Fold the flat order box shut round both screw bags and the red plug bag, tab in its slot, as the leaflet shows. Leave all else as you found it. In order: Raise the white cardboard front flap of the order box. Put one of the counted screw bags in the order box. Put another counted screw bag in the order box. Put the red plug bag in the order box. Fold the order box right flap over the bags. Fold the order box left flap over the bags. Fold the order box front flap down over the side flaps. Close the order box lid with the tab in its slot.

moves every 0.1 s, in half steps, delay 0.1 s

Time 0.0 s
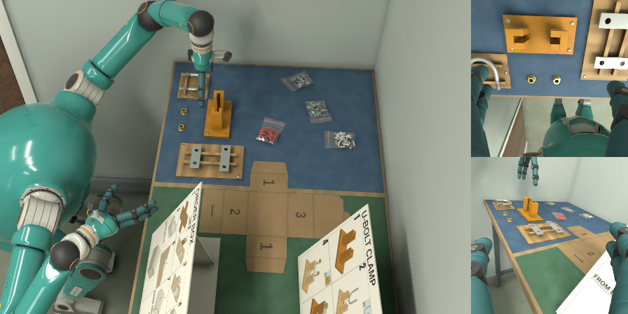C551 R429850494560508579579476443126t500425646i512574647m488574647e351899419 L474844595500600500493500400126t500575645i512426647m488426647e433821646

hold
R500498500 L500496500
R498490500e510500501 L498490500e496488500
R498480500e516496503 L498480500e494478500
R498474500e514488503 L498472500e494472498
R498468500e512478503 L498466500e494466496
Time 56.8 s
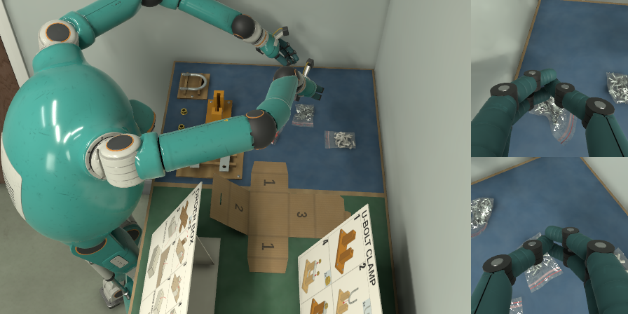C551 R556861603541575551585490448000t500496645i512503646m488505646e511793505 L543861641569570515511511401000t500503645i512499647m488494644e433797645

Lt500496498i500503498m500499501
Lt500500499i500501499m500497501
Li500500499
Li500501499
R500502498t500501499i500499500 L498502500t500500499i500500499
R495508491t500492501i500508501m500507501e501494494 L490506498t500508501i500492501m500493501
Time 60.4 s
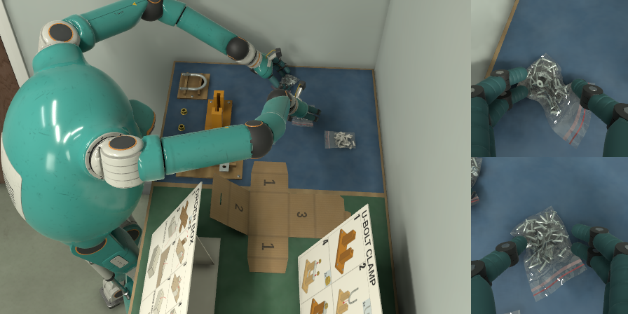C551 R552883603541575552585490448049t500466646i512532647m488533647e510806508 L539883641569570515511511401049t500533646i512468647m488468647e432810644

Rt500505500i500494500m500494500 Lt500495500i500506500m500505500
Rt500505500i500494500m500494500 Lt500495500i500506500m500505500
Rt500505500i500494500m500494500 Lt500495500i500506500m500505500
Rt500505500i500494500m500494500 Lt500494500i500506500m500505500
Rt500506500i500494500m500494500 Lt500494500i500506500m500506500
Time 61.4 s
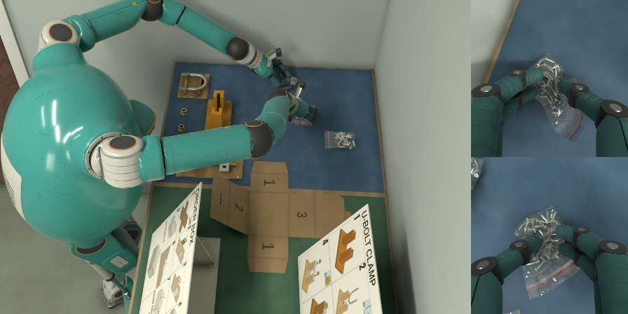C551 R552883603541575552585490448017t500481646i512514647m488517648e510806508 L539882641569570515511511401018t500518646i512486647m488480648e432810644

Rt500507499i500494499m500493499 Lt500494500i500505500m500508499
Rt500507499i500494499m500493499 Lt500494500i500505500m500507499
Rt500507499i500494500m500493499 Lt500494500i500506500m500507499
Rt500506499i500495500m500493499 Lt500493499i500505500m500507499
Rt500506499i500495500m500492499 Lt500493499i500506500m500507499
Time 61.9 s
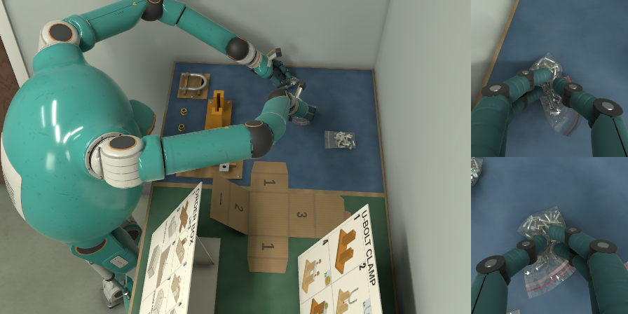C551 R552883603541575552585490448004t500488646i512506647m488512648e510806508 L539882641569570515511511401006t500512647i512493647m488485648e432810644

Rt500506500i500495500m500492499 Lt500493499i500505500m500508499
Rt500506500m500492499 Lt500493499m500508499
Rt500506499m500491498 Lt500493499m500509499
Ri500496498m500493497 Lt500493497i500505498m500507497
Rt500510495i500492496m500490495 Lt500488494i500509496m500511495
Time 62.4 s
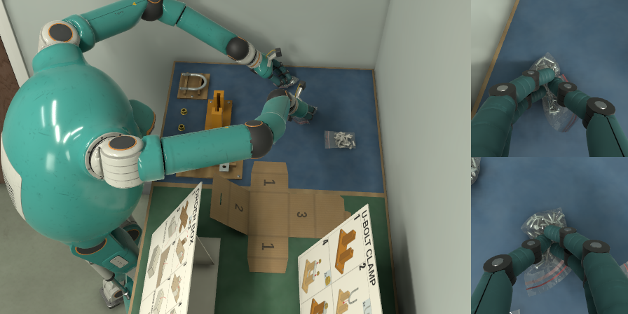C551 R552883603541575552585489448000t500493647i512502648m488507649e510806508 L539882641569570515511511401000t500507647i512497648m488489649e432810644

Rt500514493i500489495m500487494 L502502500t500485492i500512494m500514493
Rt500515492i500489495m500486494
hold
hold
Rt500514493
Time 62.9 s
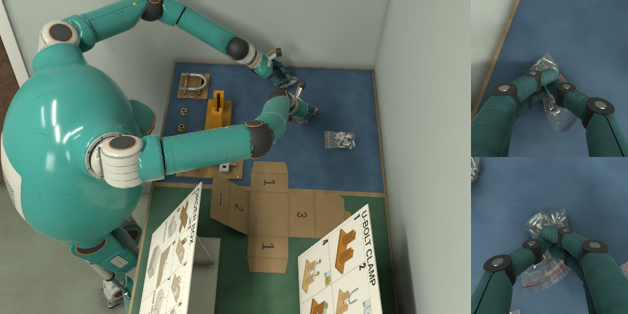C551 R552883603541575552585489448000t500494646i512500647m488507648e510806508 L539882641569570515511511401000t500505646i512500646m488490648e432810644

hold
hold
hold
hold
L500502500
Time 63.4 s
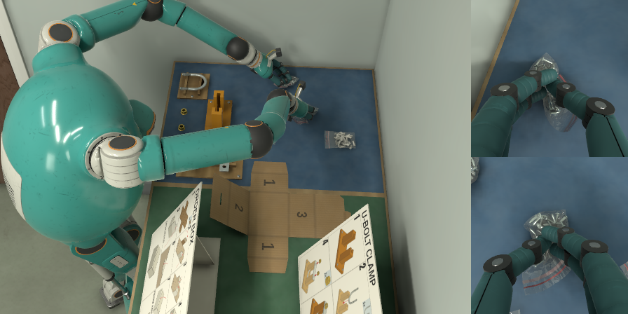C551 R552883603541575552585489448000t500494646i512500647m488507648e510806508 L539882641569570515511511401000t500505646i512500646m488490648e432810644

hold
hold
hold
hold
Lm500513495
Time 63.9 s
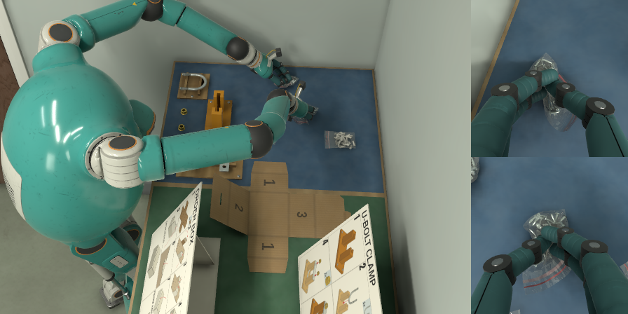C551 R552883603541575552585489448000t500493647i512499646m488507648e510806508 L539882641569570515511511401000t500504645i512501646m488490647e432810644

hold
R500500500 L500500500
R500496500 L500498500
R498486498 L498488500
R497474496 L496476499
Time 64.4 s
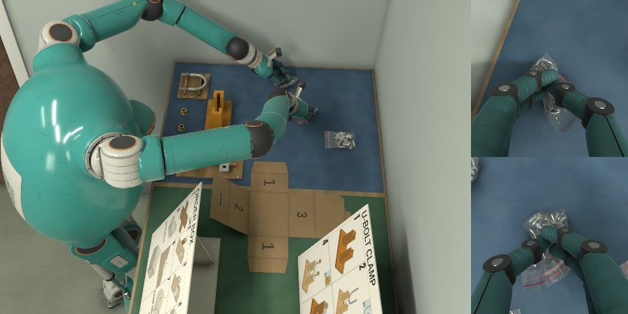C551 R552883603541575551585490448000t500493647i512499646m488506648e510806508 L539882641569571515511511401000t500504645i512501646m488491648e432810644

R495456495 L490458498e492464513
R491442491e507454483 L485444496
R488432486e506444475 L479432497
R485432482 L475432496
R487444484m500488495 L479442495
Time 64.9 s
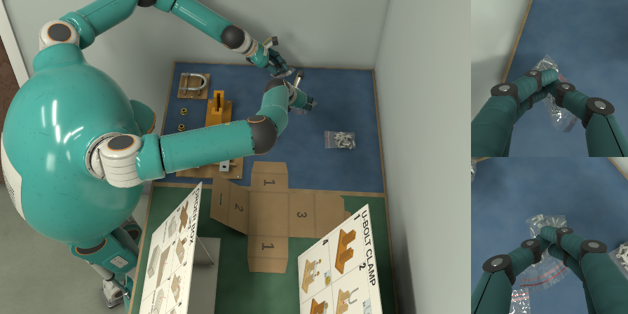C551 R550868600541575552585489448000t500492647i512498646m488505647e512796503 L535868640570570515511511401000t500504645i512501646m488491647e429800649

R490462487 L485464496
R495480495 L494482499
L498494500
Ri500493496
hold
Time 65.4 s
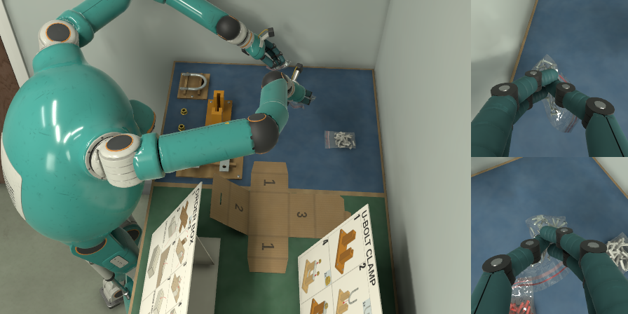C551 R548861598541575551585489448000t500491647i512498646m488504646e512790498 L532861640569570515511511401000t500504645i512501646m488491647e425794652

hold
hold
hold
Li500508496
hold
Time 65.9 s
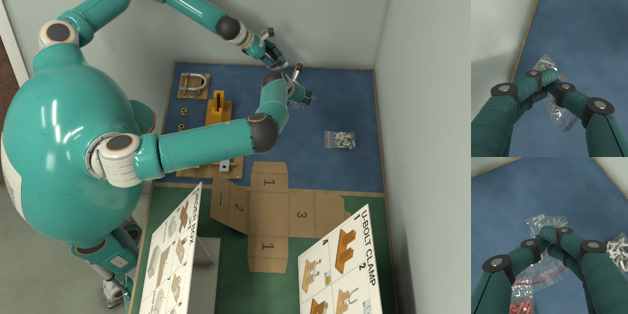C551 R548861598541575551585489448000t500491647i512498646m488504646e512790499 L532860640569570515511511401000t500504646i512501646m488491648e425794652

hold
hold
hold
hold
hold
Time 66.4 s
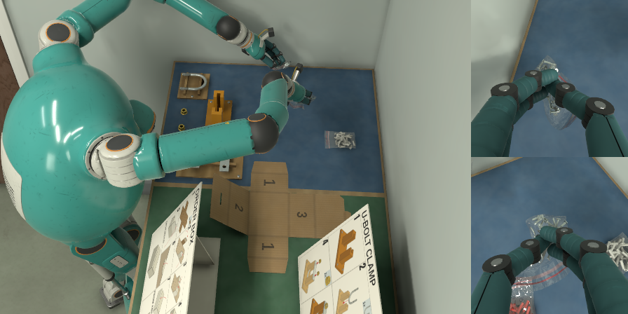C551 R548861598541575551585489448000t500492647i512498646m488504647e512790499 L532860640569570515511511401000t500504645i512501646m488492647e425794652

R496502486498500502500
R489504469
R483504446497502505500 L499500496
R477508429493504507500 L498500490500500502500
R475510417491504507500 L498500474500504502500
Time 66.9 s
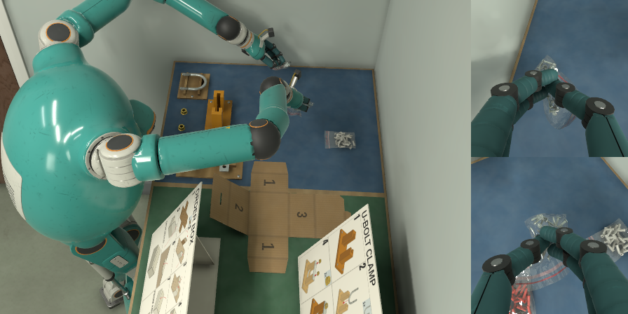C551 R545862589540577549584491447000t500491647i512498646m488504647e513788493 L532861639569571515511511401000t500504645i512501646m488492648e425794652

R472512411491504507500e498480434 L497498456500508502500
R469510408491506507500e493480432 L496498436501510504500
R469510408491506507500e491482429 L494498422501512506500
R471512407491504507500e489486431 L493500418501512506500
R471514405491504509500e485488429 L493502416499512506500
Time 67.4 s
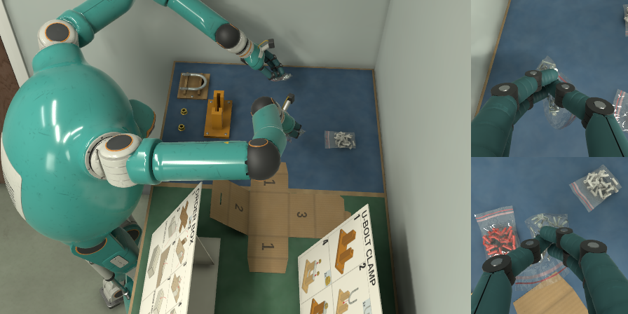C551 R538864566537583542582492444000t500491647i512498646m488505647e512784474 L531860626568572510503512401000t500504645i512501646m488492648e428792649

R471508407491504509500e479484428 L495496416499514506500
R472508409491504507500e475484433 L493496416501514506500
R469514408491506507500 L491500416501512506500
R469514408491506507500 L493502418499512506500
R471510407491504507500 L495498416499514506500
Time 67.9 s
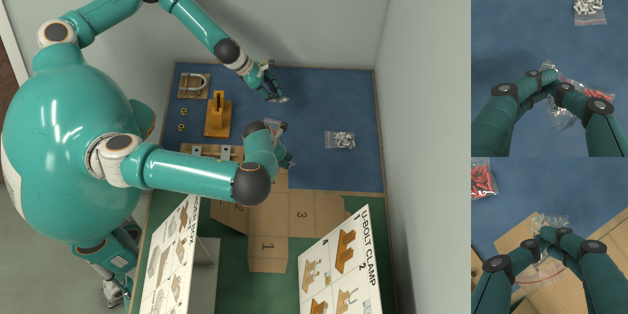C551 R529868537532589533580493440000t500491648i512498646m488504646e506780454 L529860600564577502489512401000t500503645i512501646m488492647e435791642

R472510409491504507500 L493500416501514506500
R472514413493504507500 L493498416501512506500
R475518421493504507500 L493498416499512506500
R482524438495502505500 L493498416499514506500e530492457
R487532454496502503500 L493500418501514506500
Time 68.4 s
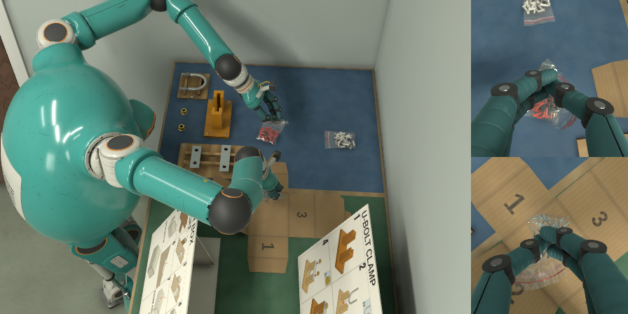C551 R522871515528592526578494438000t500491648i512498646m488504646e495779436 L528860578560580495477511403000t500503645i512501646m488493647e443791632

R489534467 L494500424501512504500
R492532475 L497496428499510504500
R494526485 L496498446499508504500
R496518490 L497500466500506502500
R499508496 L500500484
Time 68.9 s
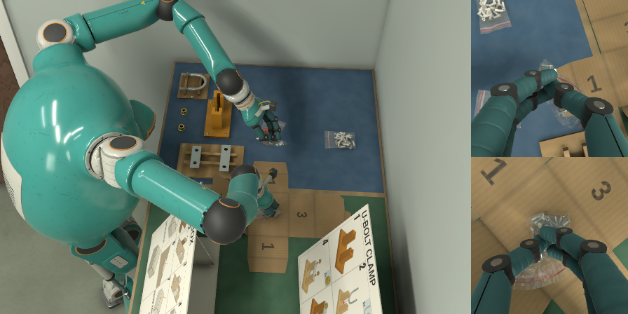C551 R519880506527593524578494437000t500491648i512498646m488503646e492782432 L526860557555583488466509406000t500502645i512500646m488498645e449790620

hold
R500500500
hold
hold
hold
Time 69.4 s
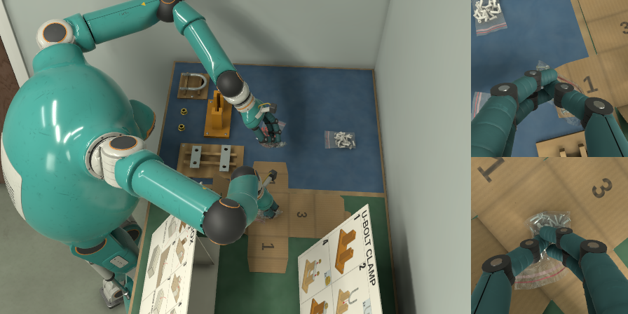C551 R519881506527593524578494437000t500491648i512498646m488503645e492782432 L526860556555583488466509407000t500502645i512500646m488498645e450790619

hold
hold
Rt500518491
hold
Lt500503501i500496500m500496502
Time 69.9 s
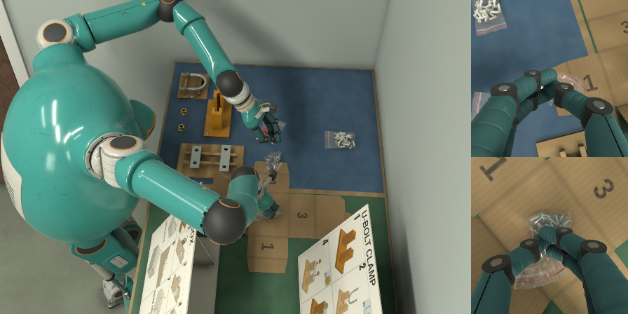C551 R519881506527593524578494437000t500490648i512497646m488503645e492782432 L526860556555583488466509407000t500502645i512500646m488498645e450790619

hold
hold
Lt500500499i500499500m500499501
Rt500517492i500495497m500492498 Lt500501500m500498501
Rt500508494i500503499m500499499 Lt500501500
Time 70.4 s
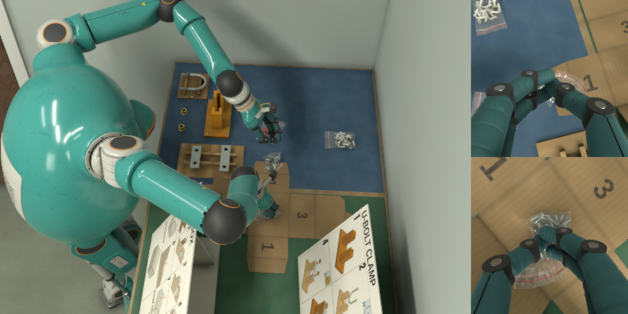C551 R519881506527593524578494437000t500490648i512497646m488503645e492782432 L526860556555583488466509407000t500503645i512497646m488497646e450790619

Rt500496497i500514500m500511501 Lm500498500
Rt500489498i500520501m500517502
Rt500486500i500519502m500517502 Li500499500
Rt500491500m500510500
Rm500504500 Lt500500499
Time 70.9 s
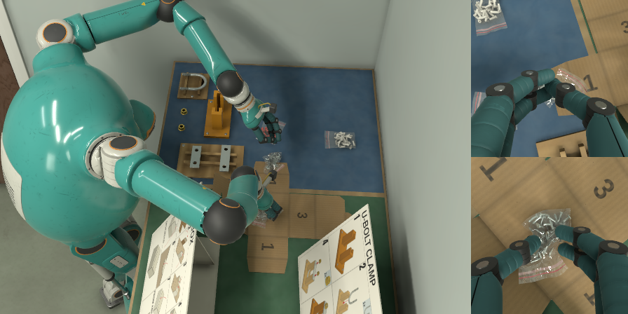C551 R519881506527593524578494437021t500480646i512516646m488519647e492782432 L526860556555583488466509407000t500503645i512497646m488497645e450790619

hold
R500498500
R500494500i500501500
R500488500
R500478498 Lt500501500
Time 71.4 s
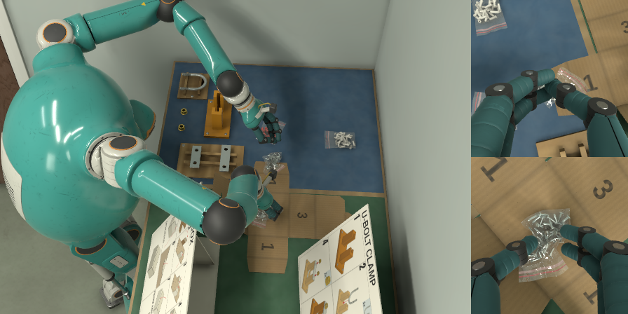C551 R519880506527593524578494437025t500478645i512520647m488521647e492782431 L526860556555583488466509407000t500504644i512498646m488497645e450790619

R497468496
R495458493500502502500 Lm500497501
R496456485503506506500 L500500498i500498501
R498468474505512509500 L498502490
R499482466508518513500 L496506474500502502500t500501500
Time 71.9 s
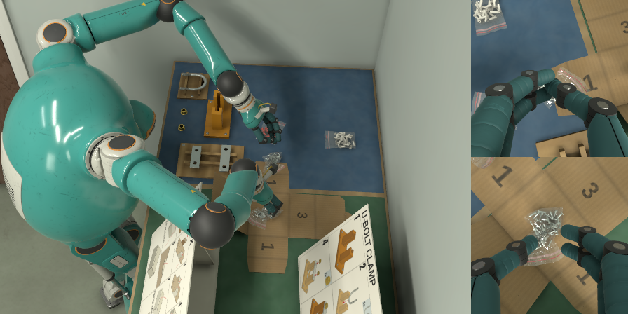C551 R518870503525594525575497434025t500478645i512520647m488521647e486779427 L526860556555583488466509407000t500504644i512498646m488496645e450790619

R499492458511524517500 L495510452500504502500
R500496451513528518500 L493514432500504502500
R500500449513528518500 L491518414500506502500t500501500i500497501
R500500449511528519500 L489522407500506502500
R500500449511528519500 L490524408500506502500m500500501
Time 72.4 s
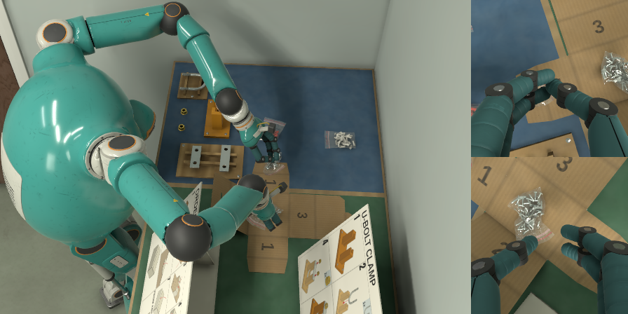C551 R517868491516594530556516419025t500478645i512520647m488521647e475777418 L524864538553584486461509408000t500505644i512497646m488495646e454793608

R500500449511526519500 L491526418500506502500m500501500
R500500449511526519500e462504480 L492530434i500499500m500501500
R500500451513528518500 L495534452500502500500
R500500451513528518500 L497536466
R498500450511528519500 L498534476
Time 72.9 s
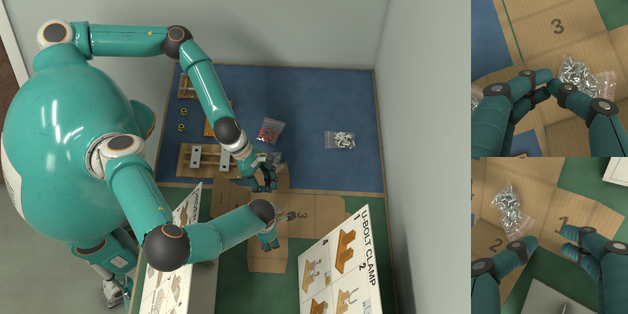C551 R517868477509592538529534410025t500478645i512520647m488521647e464777413 L522872519551585484458509410000t500505644i512495646m488495646e457799591

R498500450511528519500 L498526484i500501500
R498502450511526519500 L498516490t500499500
R499510454510522515500 Lm500501500
R500520460508518513500 L500502500
R501532467504512510500
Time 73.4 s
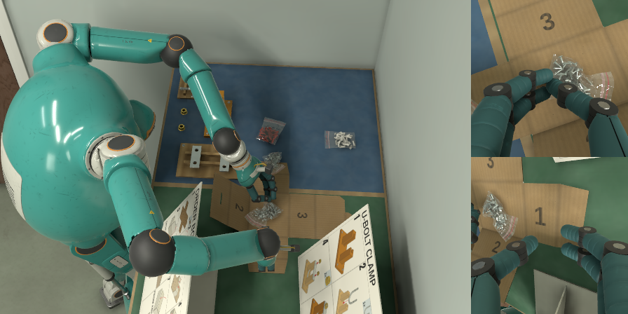C551 R517869464504589546500546411025t500478645i512520647m488521647e458777410 L522877516551585484458509410000t500505644i512495646m488495646e457804586

R500538476501506504500 Lm500502499
R500534484 Lt500499500
R499524492 Li500501499
R499512496500500500500 Lt500498500
Li500502500
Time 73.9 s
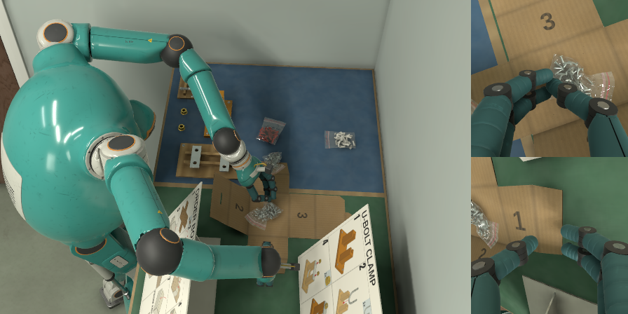C551 R517877460503588547495547412025t500478645i512520647m488521647e461778411 L522877516551585484458509410000t500505644i512496646m488495646e457804587

Li500502500
hold
hold
Li500502499
R500498502 Lt500498499
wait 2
R498500500 L498490502
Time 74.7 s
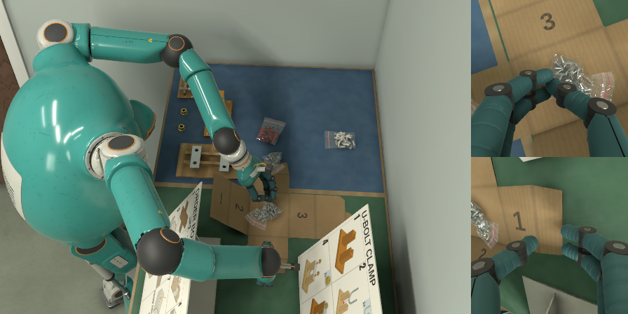C551 R517877460503588547495547412025t500478645i512520647m488521647e461778411 L522877516551585484458509410000t500504645i512496646m488495646e457804587

L495478509t500503500i500497500m500497500
L494468527500502502500t500517502i500483501m500484501
L493464546500504502500t500525502i500477501m500477501
L491468570500506502500t500528500i500474500m500474500e493462572
L490474589500508502500t500519499i500481499m500481499
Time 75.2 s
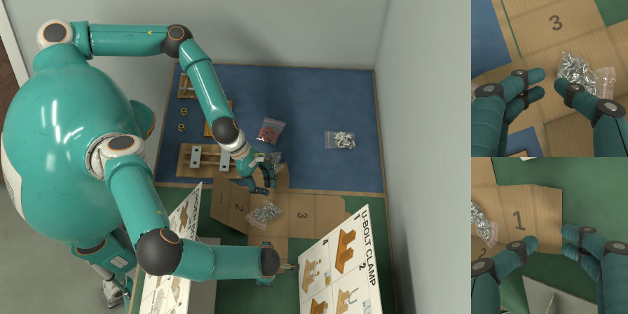C551 R516877460503588547495547412025t500478645i512520647m488521647e461778411 L521871522550585484456509410019t500519646i512483647m488483647e457799594

L489478599500510502500t500510499
L488484603501510504500m500495500
L489486601501510504500
L490486591501508504500
L493490570500506502500
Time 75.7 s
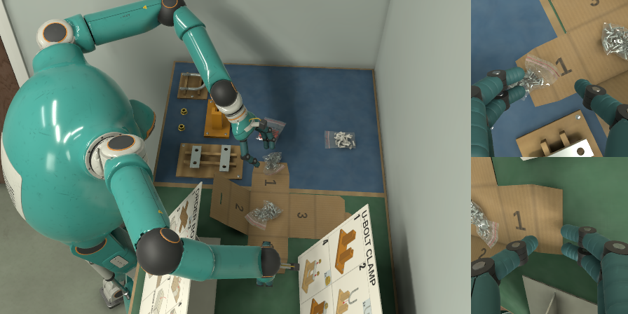C551 R516877460503588547495547412025t500478645i512520647m488521647e461778411 L517865549547586480448508415056t500537645i512464646m488464646e450791619

L497492545500504502500
L499496520
hold
L500500500
hold
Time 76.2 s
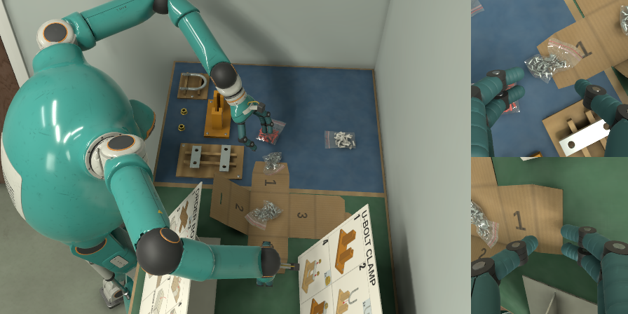C551 R516877460503588547495547412025t500478645i512520647m488521647e461778411 L516863560545587478446507416056t500537645i512464646m488464647e446790628

L500502500
L504510499
L510522498
L517538495
L521552493
L523556492
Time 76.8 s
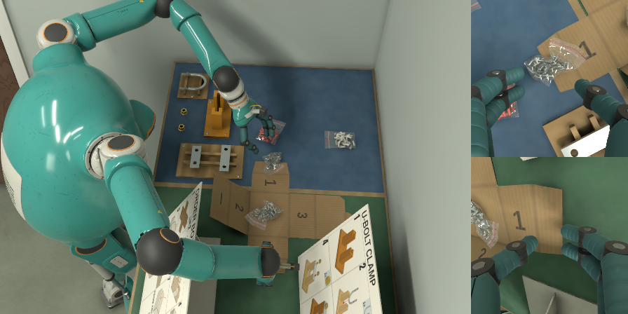C551 R516877460503588547495547412025t500478645i512520647m488521647e461778411 L518868559545587479446507416056t500537645i512464646m488464647e447793626

L521552493
L517542493500500498500
L513530494
L510520496
L506512497
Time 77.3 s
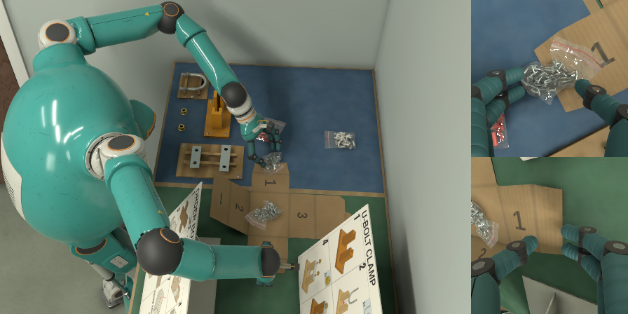C551 R516877460503588547495547412025t500478645i512520647m488521647e461778411 L523881557545587478446508416056t500537645i512464646m488464647e449803621

hold
hold
hold
Lt500495500i500505500m500505500
hold
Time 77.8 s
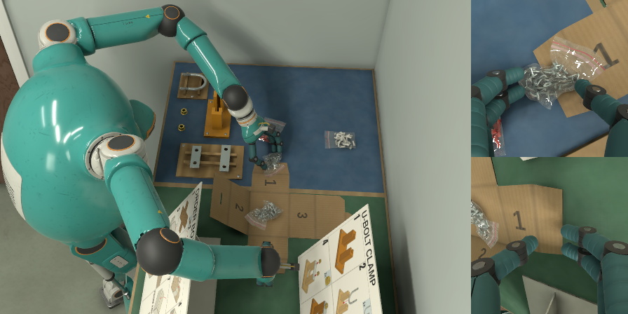C551 R516877460503588547495547412025t500478645i512520647m488521647e461778411 L524882557545586478446508416056t500537645i512464646m488464647e450804620

Lt500495500i500505500m500505500
Lt500495500i500505500m500505500
Lt500495500i500505500m500505500
Lt500495500i500505500m500505500
Lt500495500i500505500m500505500
